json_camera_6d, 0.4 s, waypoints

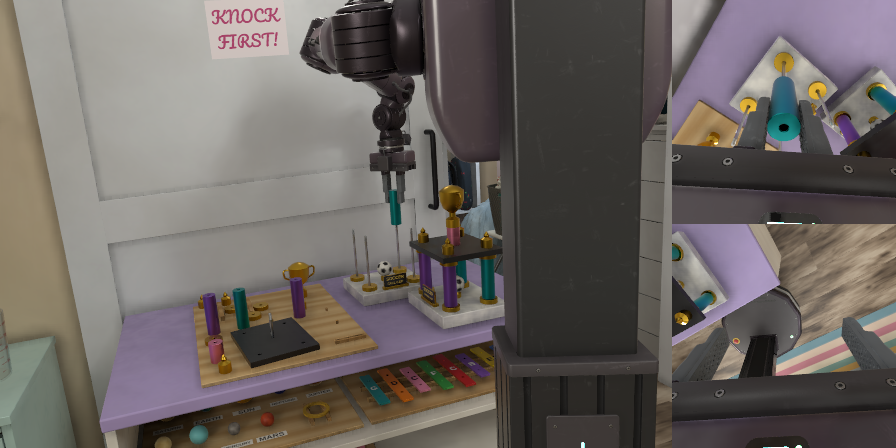R 505 -150 1087, 9 97 20, 99 -7 -14, 110. L 152 -67 1368, 9 97 21, 78 6 -62, 26. Base. Camera 459, -9 -97 -21
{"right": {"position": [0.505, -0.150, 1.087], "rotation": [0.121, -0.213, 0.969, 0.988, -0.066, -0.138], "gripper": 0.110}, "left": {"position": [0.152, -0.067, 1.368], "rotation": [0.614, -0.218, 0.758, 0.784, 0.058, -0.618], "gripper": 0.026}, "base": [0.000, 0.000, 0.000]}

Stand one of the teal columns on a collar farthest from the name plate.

{"right": {"position": [0.505, -0.150, 1.087], "rotation": [0.121, -0.213, 0.969, 0.988, -0.066, -0.138], "gripper": 0.110}, "left": {"position": [0.158, -0.008, 1.380], "rotation": [0.614, -0.219, 0.758, 0.784, 0.058, -0.618], "gripper": 0.020}, "base": [0.000, 0.000, 0.000]}
